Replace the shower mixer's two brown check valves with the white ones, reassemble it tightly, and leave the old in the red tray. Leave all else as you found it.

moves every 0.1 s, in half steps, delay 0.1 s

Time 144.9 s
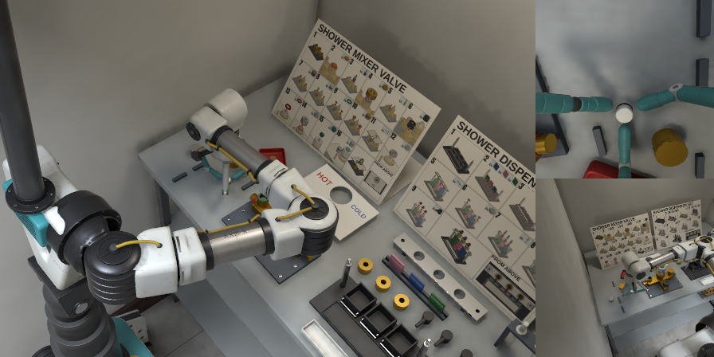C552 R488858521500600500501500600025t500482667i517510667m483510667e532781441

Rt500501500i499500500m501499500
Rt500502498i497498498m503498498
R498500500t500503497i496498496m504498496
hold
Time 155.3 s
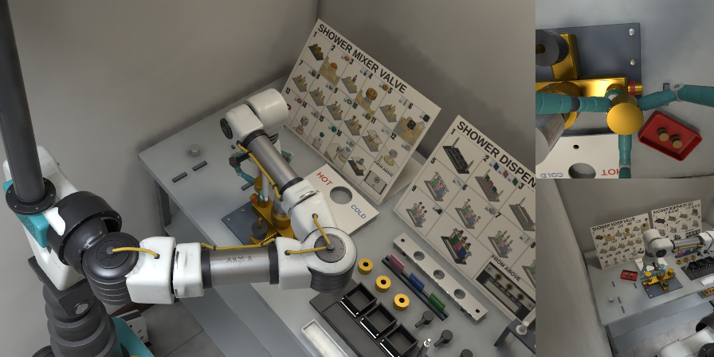C552 R511837501500600501492499600032t500478666i520511667m481512667e538771415

R503518491
hold
hold
R496502501
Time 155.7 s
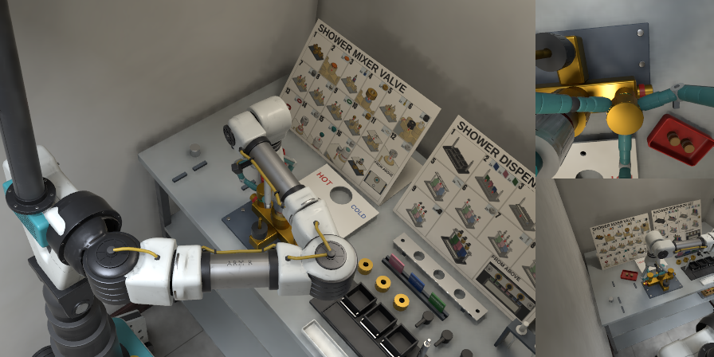C552 R512840499500600500493500600032t500478666i520511667m481512667e538772412

hold
R496500501
hold
R496504499
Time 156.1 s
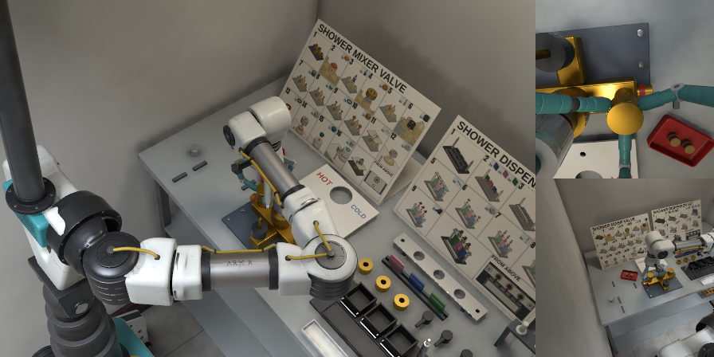C552 R512840499500600500493500600032t500478666i520511667m481512667e538772412

R496508499500500498500
R496512499
R496512501
R496512501
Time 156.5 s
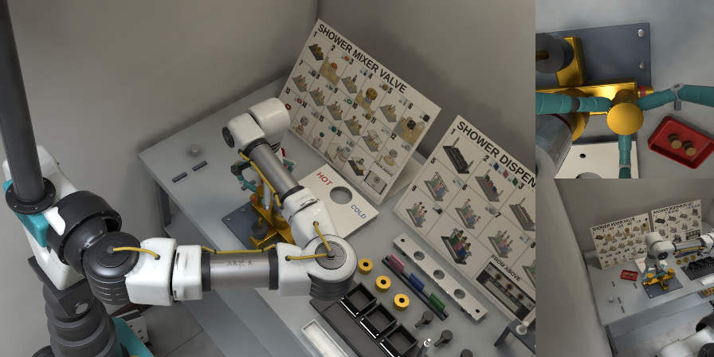C552 R512842499500600500493500600032t500478666i520511667m481512667e538773412

R496510501
R496510501
R498508500
R498506500
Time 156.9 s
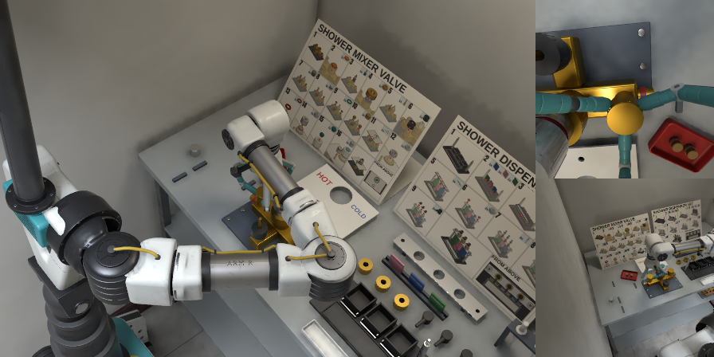C552 R512844499500600500493500600032t500478666i520511667m480512667e538774412

hold
hold
hold
R496500501500504500500t500509496i487493494m511492494
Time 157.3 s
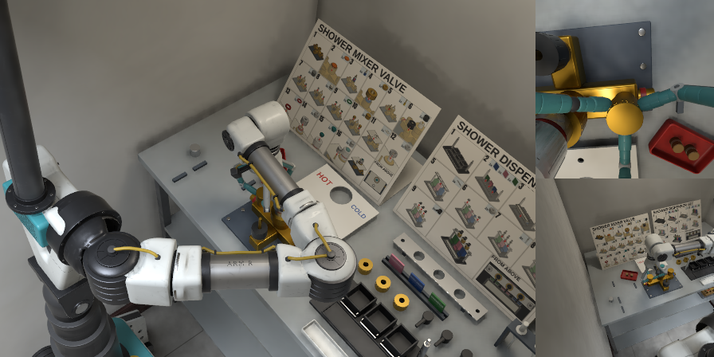C552 R512844499500600500493500600032t500478666i520511667m480512667e538774412

R496500501500520500500t500515493i482490490m517489490
R496500501500538500500t500515492i481490489m518489489
R498500498500554500500
R498500500500560500500
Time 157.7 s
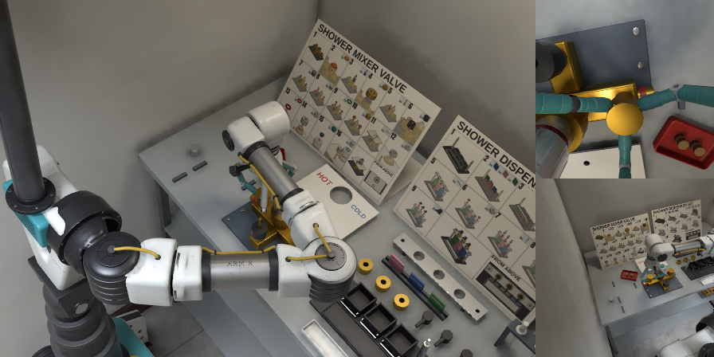C552 R512844499500600500509500600031t500479666i519511667m481512666e538774412

R498500500500564500500m517488490
R496500501500564500500e501496494
R496500501500564500500
R498500500500564500500
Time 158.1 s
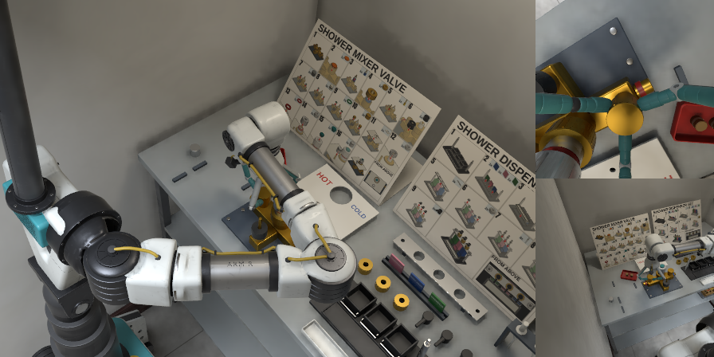C552 R512844499500600500538500592031t500479666i519511667m481512666e538774412

R498500500500564500500
R498500500500560500500
R498500498500544498500
R498498500500526500500t500511495i485493493m513490493
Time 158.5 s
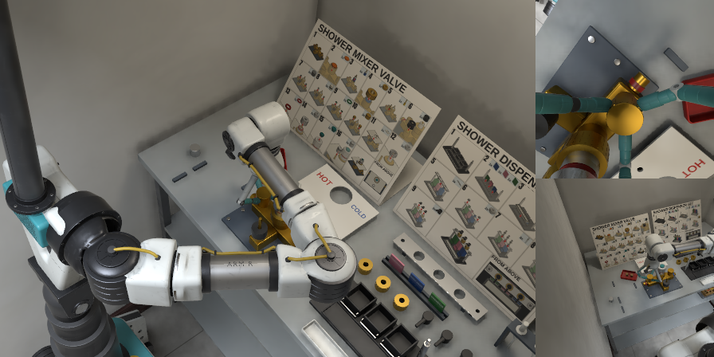C552 R512844499500600501569499572031t500479666i519511667m481512666e538774411

R498488500t500504498i494497498m505497498
R498476500498502500500t500499500i500500501m500500501
R498466500500490500500t500499500i501500500m499501500
R498460500500476500500t500498500i501501499m498501500
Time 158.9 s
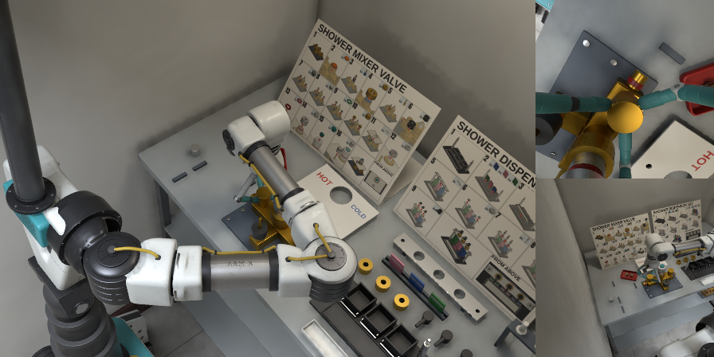C552 R512843499500600500572500569034t500477667i521511668m480512668e538774411

R498470500500466500500t500499499i501501499m498501499
R498482498500462500500t500499501i497499500m502498500
R495492497500460500500t500499501i492496500m508495500
R493496493500460500500t500499501i490494500m510494500e500494490
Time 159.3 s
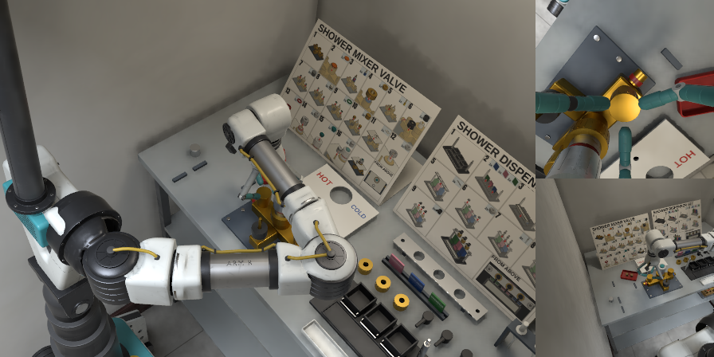C552 R512838499500600501557499582032t500475667i518510667m481511667e538772411

R492500487500460498500i490494500m510494500
R491500485500462498500t500503499i499499499m501499499
R491502485498472500500t500510497i495497496m505497496
R493502485t500504500i496498500m503498500
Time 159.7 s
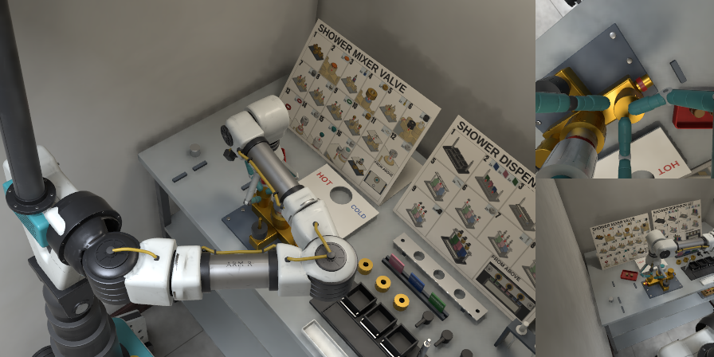C552 R511838497501600501539499592018t500479666i511506666m489506666e538771410

Rt500503502i497498502m503498502
R495502495500498500500t500502502i498499502m502499502
R496504499t500504501i496498501m504498501
R496506501t500505500
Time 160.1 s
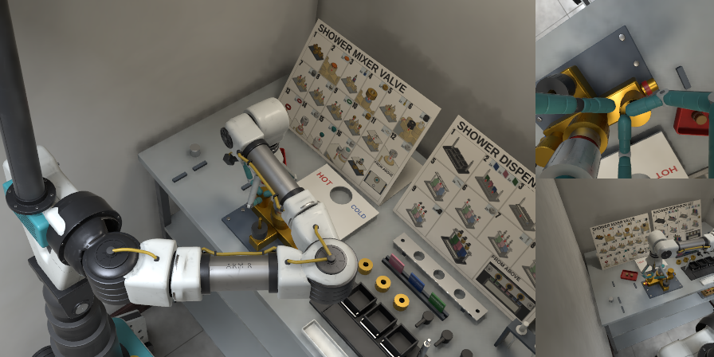C552 R510838496500600500536500593008t500483667i506503667m493504667e538771409

R498510500t500505500i496498500m504498500
R498512500t500505500
R498512498t500505500m504498499
R496508499t500505500
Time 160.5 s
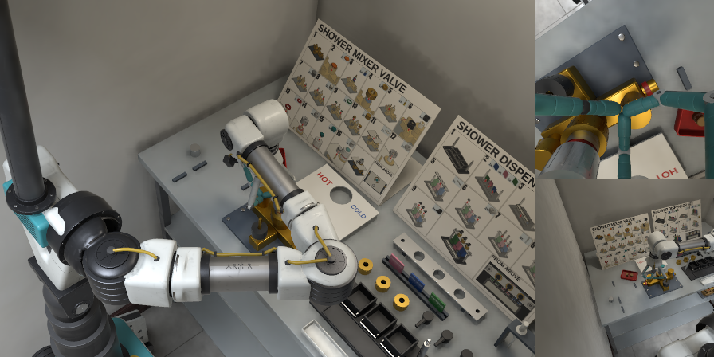C552 R511839496500600500536500593002t500489668i505501668m494502668e538772409

Rt500505500
Rt500505500
Rt500503499i498500499m502500499
Rt500507495i491496495m509495495
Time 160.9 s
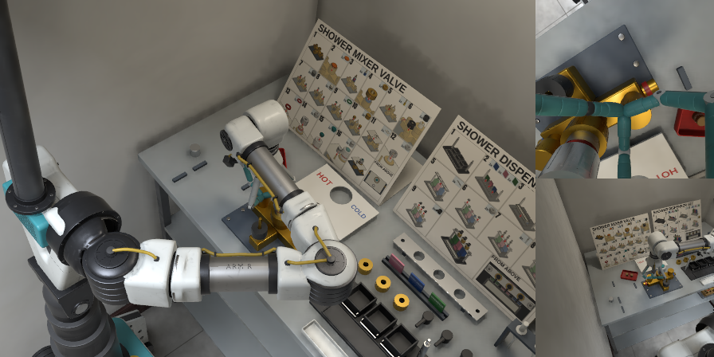C552 R511839496500600500536499593000t500493668i505502668m495503668e538772409

R494506501t500512491i484492490m516491490
R487508508t500515488i480489486m520489486
R479508518t500515489
R481510530t500513492i483491489m517491489
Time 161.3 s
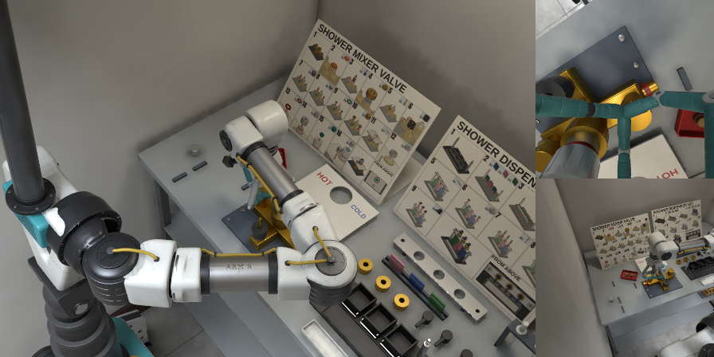C552 R510840496500600500536500593000t500494665i504501666m496501666e538772410

R489510540t500510495i486493493m513493493
R505510540i486493492m514493492
R520510533t500511494i485493491
R533510517m515492491
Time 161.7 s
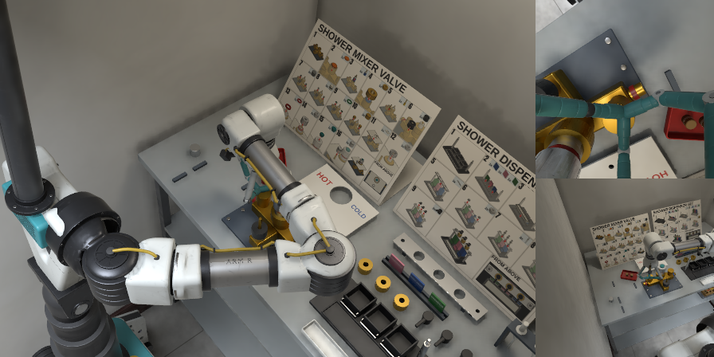C552 R509840502500600500536500593000t500495665i504501666m496501666e537772415

R538510499t500512493i484492490m516492490
R535510482i483492490
R527510467t500513492i482491489m517491489
R509510460m518491489
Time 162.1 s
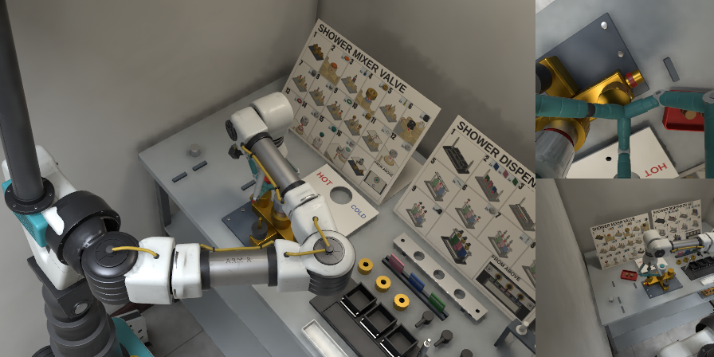C552 R514840502500600500536500593000t500495665i504501666m496502666e538773414

R493510457t500514491i481490488m518490488
R474512466
R462512478
R457512495
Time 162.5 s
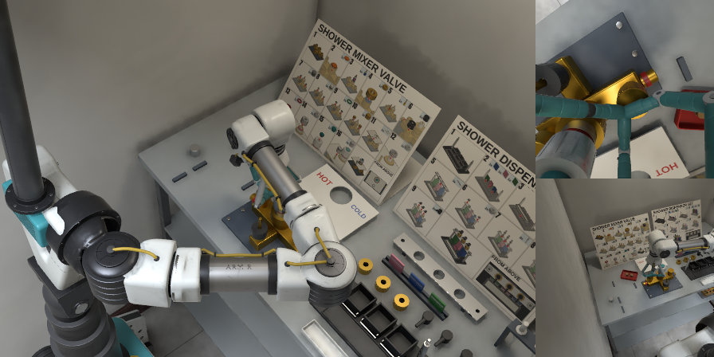C552 R513840497500600501537499593000t500495665i504502666m496502666e538773408

R458512513
R468512528
R482512538
R501512538
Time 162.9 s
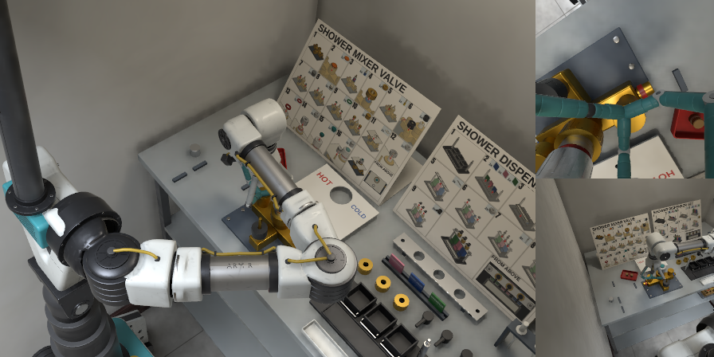C552 R509840498500600501537499593000t500495665i504501666m496502666e538773411

R518512533
R532510519
R537510502
R534510484
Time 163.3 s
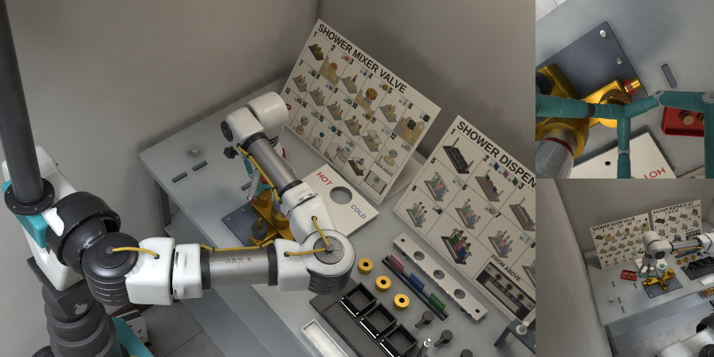C552 R512840503500600500536500593000t500495665i504501666m496501666e537774415

R525510469
R509510460
R493512457
R474512464
